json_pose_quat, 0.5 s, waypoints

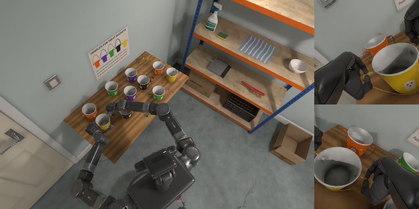R 668 -44 874, -4 19 -98, 97 24 0, 0, tips 18 36 106, 19 54 108, 6 45 63, -10 43 56, -22 41 51. L 633 113 875, 39 -5 -92, -90 -21 -37, 0, tips 18 -36 106, 19 -54 108, 7 -45 63, -10 -43 56, -22 -42 51. Base. Camera -36 133 2143, 38 -36 -85, -60 -79 7
{"right": {"position": [0.668, -0.044, 0.874], "rotation": [0.075, -0.614, -0.783, -0.061], "gripper": 0.000, "thumb": [0.018, 0.036, 0.106], "index": [0.019, 0.054, 0.108], "middle": [0.006, 0.045, 0.063], "ring": [-0.010, 0.043, 0.056], "little": [-0.022, 0.041, 0.051]}, "left": {"position": [0.633, 0.113, 0.875], "rotation": [0.106, -0.760, 0.618, -0.168], "gripper": 0.000, "thumb": [0.018, -0.036, 0.106], "index": [0.019, -0.054, 0.108], "middle": [0.007, -0.045, 0.063], "ring": [-0.010, -0.043, 0.056], "little": [-0.022, -0.042, 0.051]}, "base": [0.000, 0.000, 0.000]}

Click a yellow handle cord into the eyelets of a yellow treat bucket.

{"right": {"position": [0.667, -0.042, 0.873], "thumb": [0.020, 0.048, 0.101], "index": [0.022, 0.039, 0.097], "middle": [0.006, 0.045, 0.064], "ring": [-0.010, 0.042, 0.057]}, "left": {"position": [0.634, 0.105, 0.876], "gripper": 0.001, "thumb": [0.019, -0.050, 0.098], "index": [0.022, -0.039, 0.097], "middle": [0.006, -0.045, 0.064], "ring": [-0.010, -0.041, 0.057], "little": [-0.021, -0.041, 0.052]}}
